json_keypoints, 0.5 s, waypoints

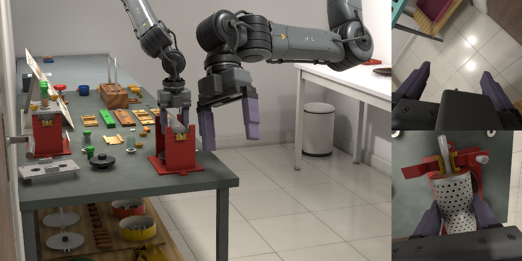R 258 -163 115, 0 0 -100, -96 28 0, 55. L 527 493 289, 18 44 -88, 29 -88 -38, 94. Base. Camera 1136 1326 593, -52 -81 -27, -84 54 0
{"right": {"points": [258.3, -162.3, 234.7, 293.7, -173.5, 114.6, 221.9, -152.3, 114.8]}, "left": {"points": [505.7, 440.8, 394.9, 543.8, 443.0, 267.7, 510.2, 543.2, 310.4]}, "base": [0.0, 0.0, 0.000]}

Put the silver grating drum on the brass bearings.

{"right": {"points": [258.3, -162.4, 234.8, 301.1, -175.8, 114.6, 214.5, -150.2, 114.9]}, "left": {"points": [505.7, 440.8, 394.9, 543.9, 443.0, 267.7, 510.3, 543.2, 310.4]}}
